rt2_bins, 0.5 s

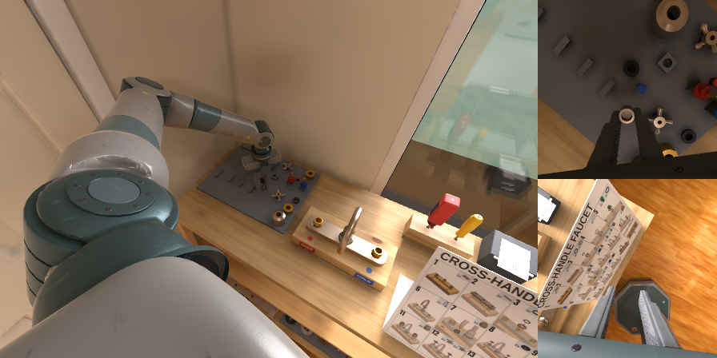R 463 -275 407, 0 0 -100, -82 -58 0, 40. L 514 536 62, -1 0 -100, 93 -37 0, 23. Base. Head 47 48. Camera 109 59 815, 45 49 -75, 73 -68 0

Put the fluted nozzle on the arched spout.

0 128 128 128 128 128 128 176 100 45 158 129 127 77 231 128 128 128 128 128
